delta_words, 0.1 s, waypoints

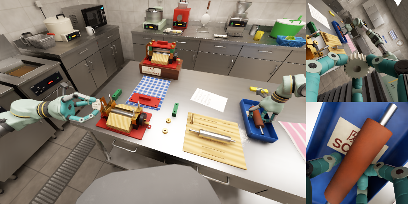R 596 549 426, 1 100 3, 95 0 -30, 33, tips 0 -37 147, 9 16 141, -8 16 141. L -220 332 318, 99 -1 12, -1 -100 0, 33, tips 0 25 145, 22 -12 146, -21 -12 146. Base. Head -7 45. Camera 571, 0 70 71, 100 0 0

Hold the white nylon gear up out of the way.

R left 1 up 30 away 1 tipaway 0 open 36t500493500i529508505m472511505 L right 0 tipleft 1 close 14t500490496i487507494m512507495 B500499501 E503500
